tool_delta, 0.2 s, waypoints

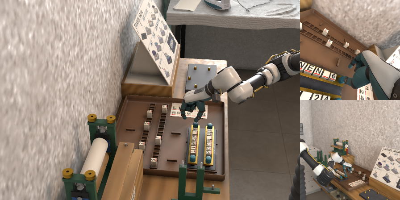R 148 944 1352, -9 100 4, -95 -10 30, 16, tips 15 25 124, 15 69 126, 6 43 73, -10 40 63, -21 39 59. Base. Camera 1874, 0 54 84, 100 1 0

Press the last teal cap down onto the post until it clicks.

R501500508500501501499t499500500i500499500m500500501r500500502l500500501 B500500500
